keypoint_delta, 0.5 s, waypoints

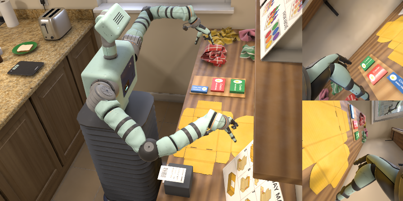R 275 1008 940, 56 81 -19, 30 1 95, 61, tips 13 -11 103, 13 89 104, 5 37 63. L 213 859 1511, 0 100 0, -97 0 26, 61, tips 13 11 103, 13 -89 104, 5 -36 63. Base. Camera 1162, -7 64 77, 99 11 0

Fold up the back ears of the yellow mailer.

R477522426396558594408523576t500500500i501500500m500500500 L500500500t500500500i501500500m500500500
